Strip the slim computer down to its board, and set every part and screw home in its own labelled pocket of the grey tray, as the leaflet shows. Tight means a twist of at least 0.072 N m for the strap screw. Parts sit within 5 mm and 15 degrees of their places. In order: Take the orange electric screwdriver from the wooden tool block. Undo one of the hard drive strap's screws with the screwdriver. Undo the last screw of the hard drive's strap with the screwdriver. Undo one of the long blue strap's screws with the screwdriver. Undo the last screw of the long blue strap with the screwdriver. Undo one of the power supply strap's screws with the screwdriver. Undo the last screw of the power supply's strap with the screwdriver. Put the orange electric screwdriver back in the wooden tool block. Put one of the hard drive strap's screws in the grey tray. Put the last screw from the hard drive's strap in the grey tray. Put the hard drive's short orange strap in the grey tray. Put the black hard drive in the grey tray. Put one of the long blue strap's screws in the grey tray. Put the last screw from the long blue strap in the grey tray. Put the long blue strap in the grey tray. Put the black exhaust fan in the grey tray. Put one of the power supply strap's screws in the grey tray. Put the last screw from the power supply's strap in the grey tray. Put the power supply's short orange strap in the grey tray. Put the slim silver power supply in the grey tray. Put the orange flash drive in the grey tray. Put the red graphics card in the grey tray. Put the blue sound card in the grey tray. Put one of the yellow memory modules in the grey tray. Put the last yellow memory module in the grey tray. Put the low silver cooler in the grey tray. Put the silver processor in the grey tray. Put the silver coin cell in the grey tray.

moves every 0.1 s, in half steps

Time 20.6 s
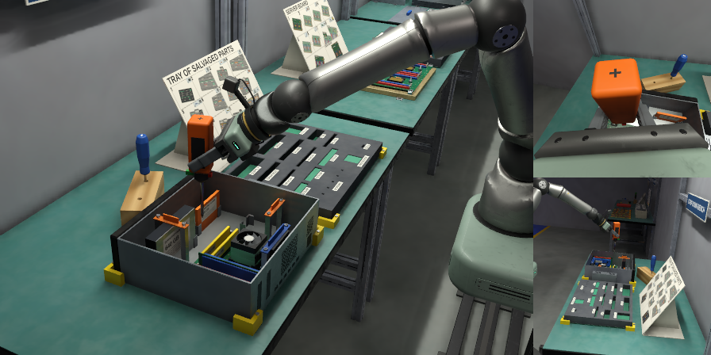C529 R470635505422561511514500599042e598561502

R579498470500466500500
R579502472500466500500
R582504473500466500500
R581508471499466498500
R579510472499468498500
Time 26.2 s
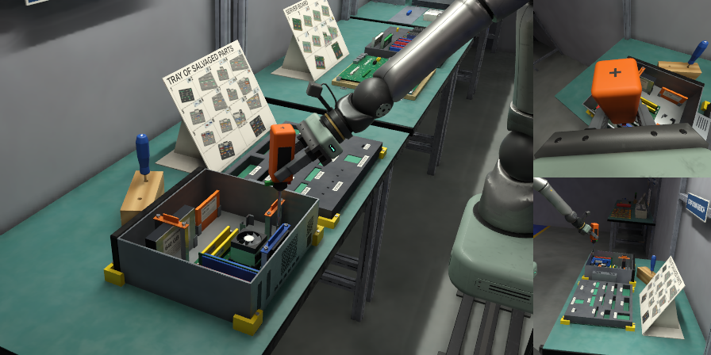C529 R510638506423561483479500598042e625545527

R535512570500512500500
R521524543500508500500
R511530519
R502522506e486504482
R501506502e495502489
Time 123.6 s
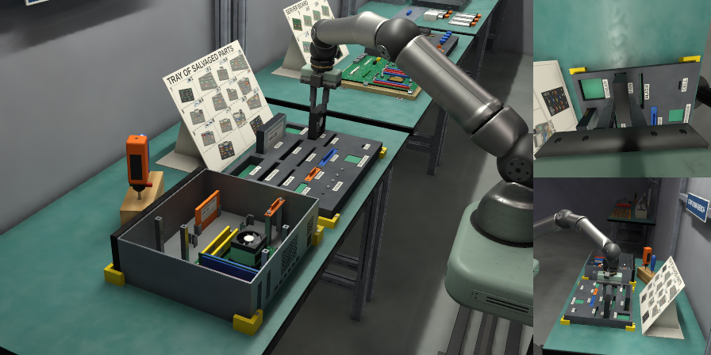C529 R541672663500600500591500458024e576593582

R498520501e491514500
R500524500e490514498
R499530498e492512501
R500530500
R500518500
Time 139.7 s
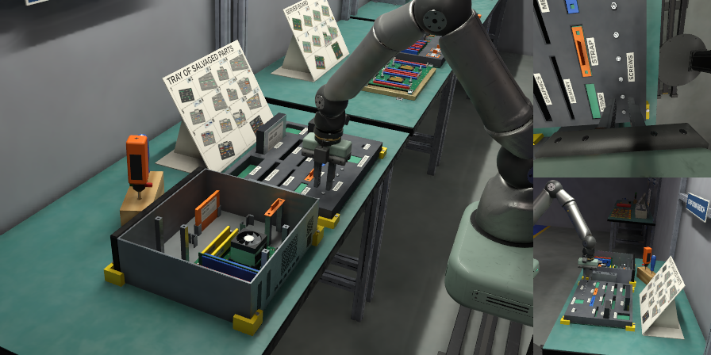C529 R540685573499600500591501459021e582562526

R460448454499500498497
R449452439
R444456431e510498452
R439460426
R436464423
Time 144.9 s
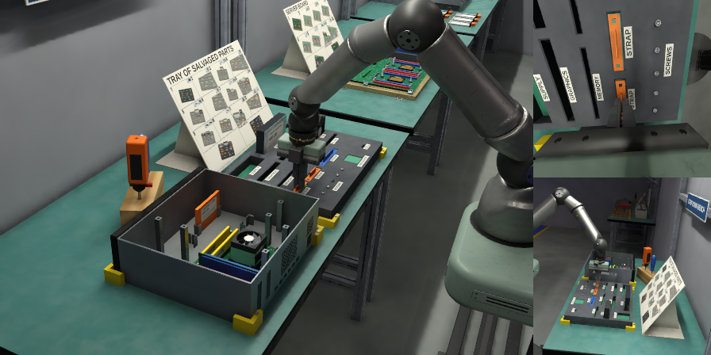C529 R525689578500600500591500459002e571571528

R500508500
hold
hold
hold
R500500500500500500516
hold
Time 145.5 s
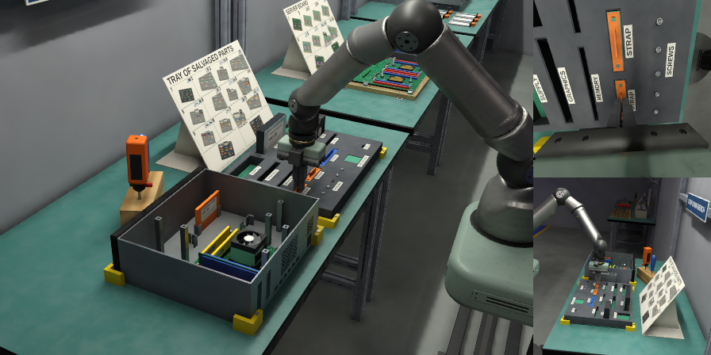C529 R525690578500600500591500459007e571571528

hold
hold
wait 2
R497476499
R496454500
R492458497501492502500
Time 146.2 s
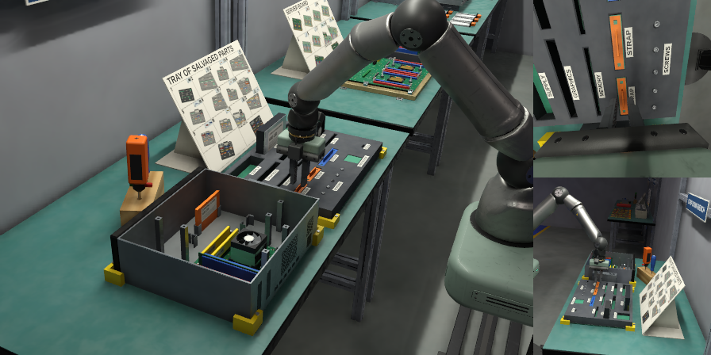C529 R525685578500600500591500459018e573569527

R486474497501484502500
R482484495501478502500
R481486495502472504500
R478486494500468504500
R478486494500466504500
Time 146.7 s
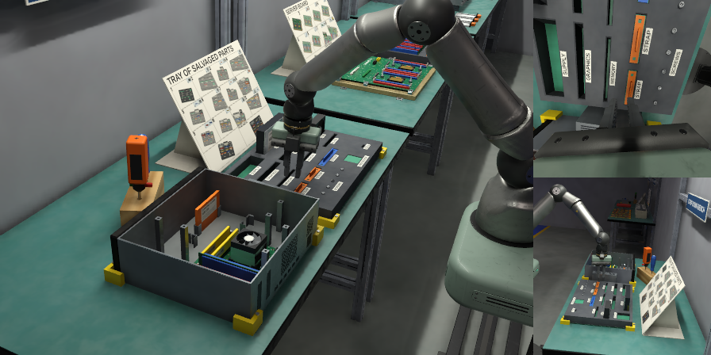C529 R520679577497600501598503480018e576567528

R477488493502464504500
R475488493502464504500
R475490493500464504500
R478490494498464505529
R477490493498464505500e500500509
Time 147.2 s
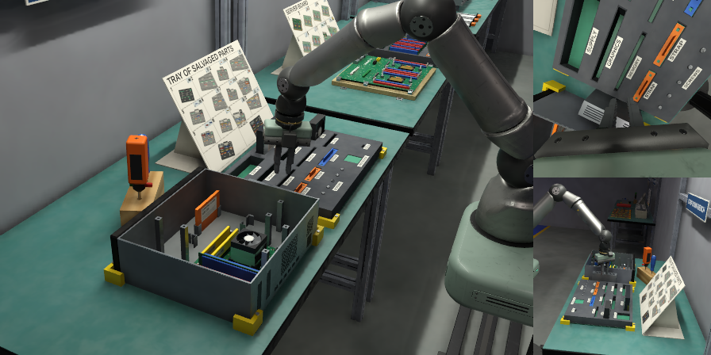C529 R513676575493600499599507515020e577566531

R475492493500464504500
R474492491500464504500
R477492493497464503500
R478490494497464503500
R477492493498464505500
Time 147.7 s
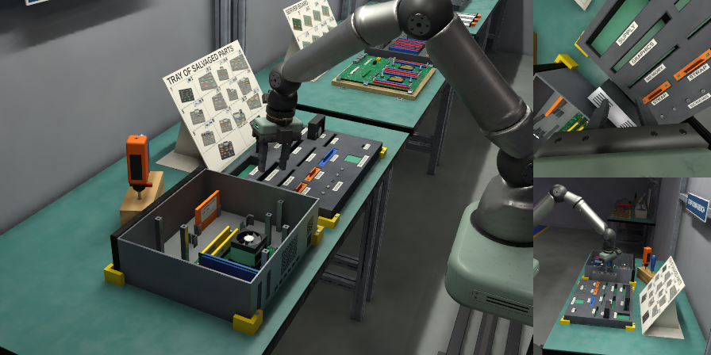C529 R507674573490599494587511548047e576566535

R476492491498464505500
R477492493497466503500
R477494493497466503500
R479494492497464503500
R479494492496464502500
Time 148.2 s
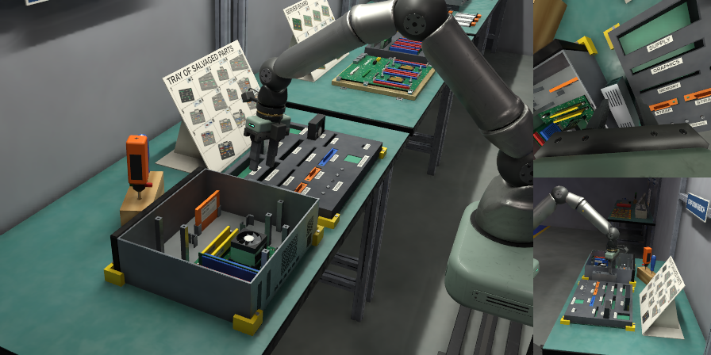C529 R501672570489599488565516574047e575568539

R477494493496466502500
R476496491496470502500
R477500493496476502500
R478510494499486503500
R482518495
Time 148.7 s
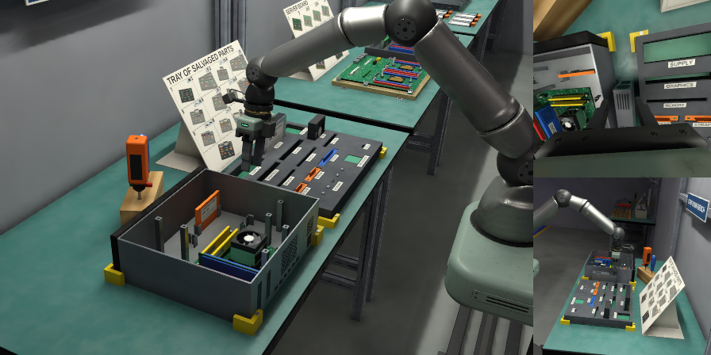C529 R494672568491598483545519588047e572573543

R489514496
hold
hold
hold
R498510501
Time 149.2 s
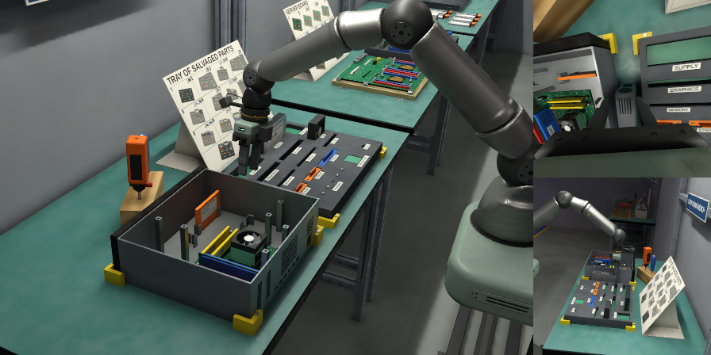C529 R493674568491598484545519588047e570574543

R499520503497502499500
R499526503
R498526501500500500500
R499524498
R500522500
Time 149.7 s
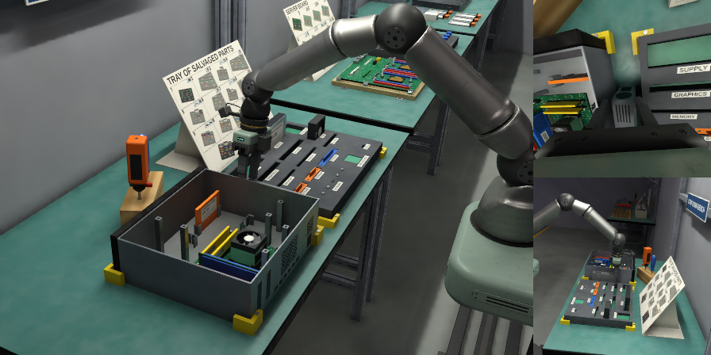C529 R493681568492598483545519587047e568577544

R501518502
R500514500
R499508498
hold
hold
R501500502504500498500
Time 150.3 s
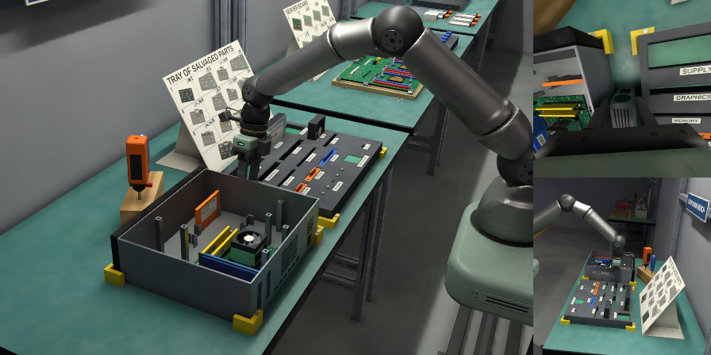C529 R493683568491598483545519587047e567578544

R502500504509500496500
R502500504511500495500
R502500504510500493500
R502502504510500493500
R502502504511500495500
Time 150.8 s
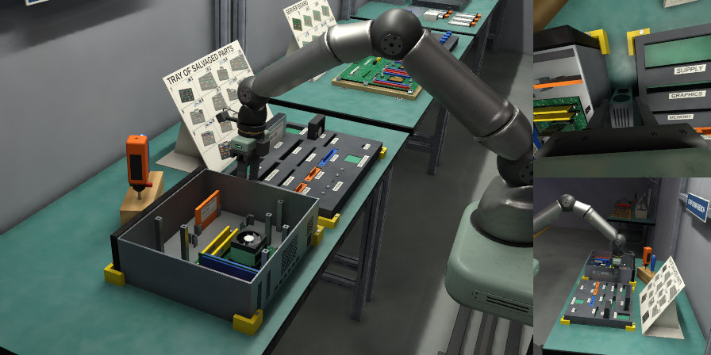C529 R493683569496600492546509589047e565579540

R502502504511500495500
R502502504511500495500
R501508502507500497500
R503512501504500498500
hold
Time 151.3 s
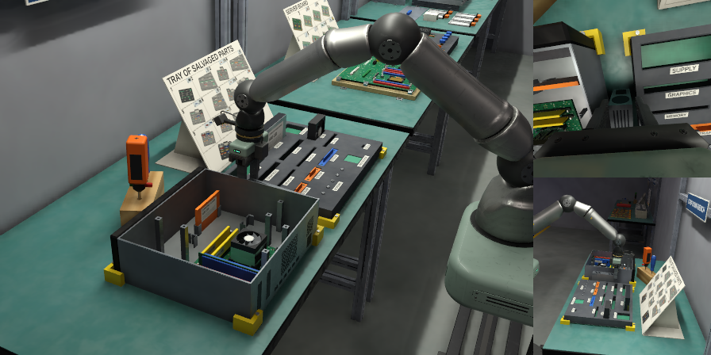C529 R493684569499600499546501589047e564580537

R500504500502500499500
R500502500502500499460
R500500500500500500460
R500500500500500500460
R500500500
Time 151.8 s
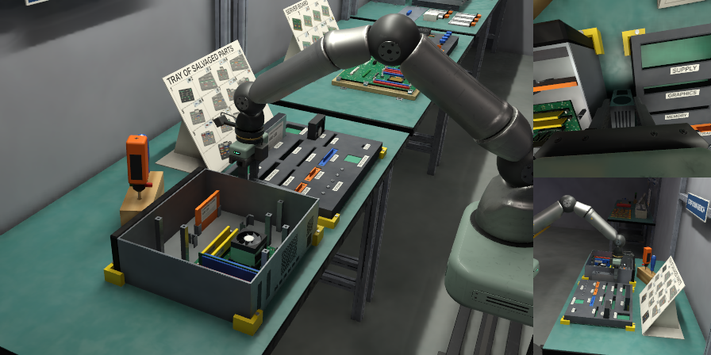C529 R493685569500600500546500589041e564580536

hold
hold
R501500502500496500500
R501500502500494500500
R502500504500494500500
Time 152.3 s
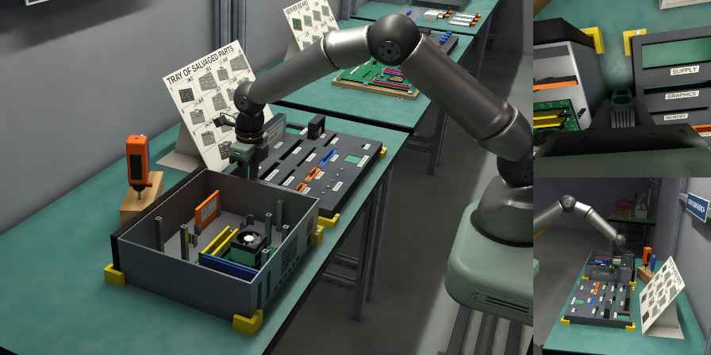C529 R493685570500600500544500590041e564580536

R502500504500494500510
R501500502500496500507
R500500500500498500500
hold
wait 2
R516502491
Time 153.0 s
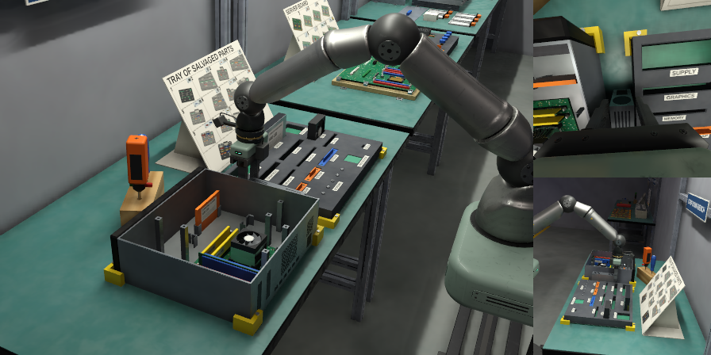C529 R494685570500600500542500591048e564580537

R530506485500502500500
R536506482500504500500
R538506481500504500500
R538506481e518480481
R536506482500502500500
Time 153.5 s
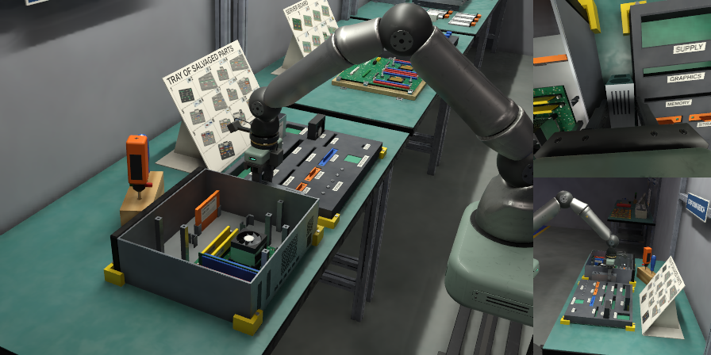C529 R503687565500600500544500590048e569574533

R534506483500504500500
R533506486
R519504489
hold
hold
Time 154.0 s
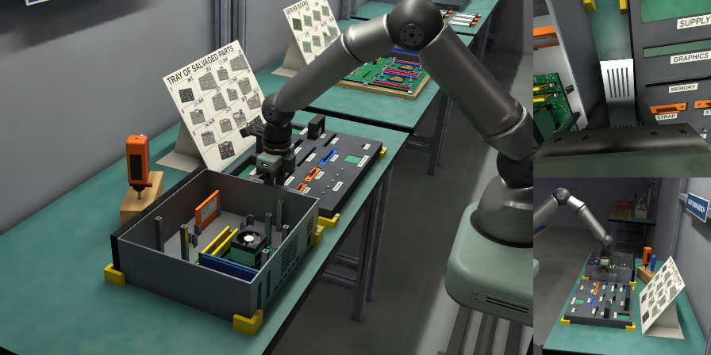C529 R509688562499600500545500589048e572571531

R500500500500502500460
R500500500500502500460
R500500500500500500490
R500500500500500500490
R500500500500500500490
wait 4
R500484500
R500466500
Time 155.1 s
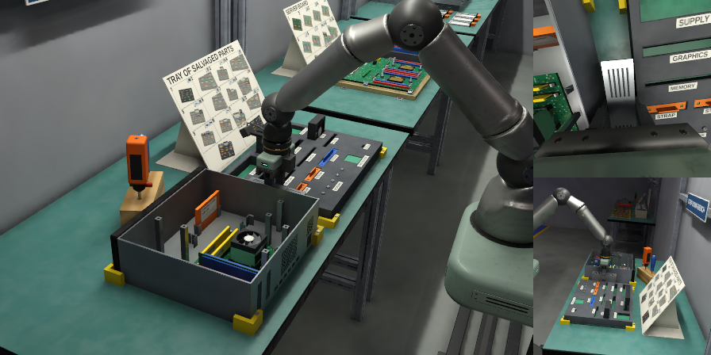C529 R510687562500600500546500589040e572571531

R499448503
R498442505500498500500
R495446513500492500500
R491456519500484500500
R490466522500478500500
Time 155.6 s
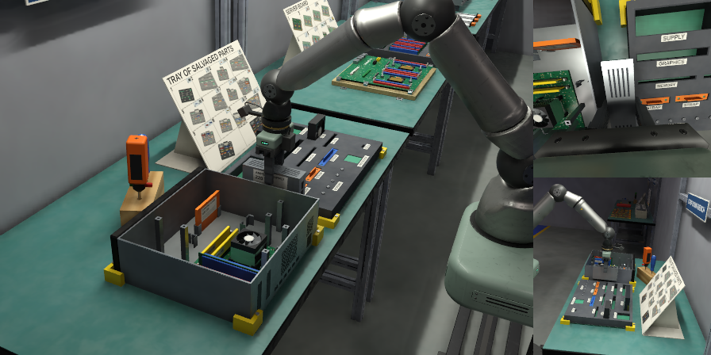C529 R508674565500600500540500592040e577566532

R490476522500476500500
R490482522500472500500
R489484524500470500500
R488484527500468500500
R486488528501466502500
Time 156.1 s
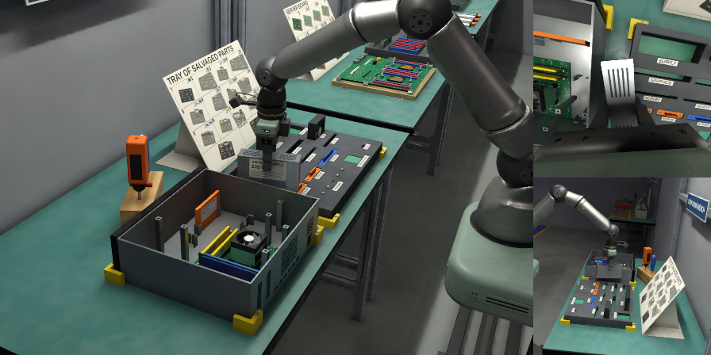C529 R505670571500600500513500599040e577567537

R487490530501464502500
R486492528500464500500
R487492530500464500500
R487494530500464500500
R489494529500464500500
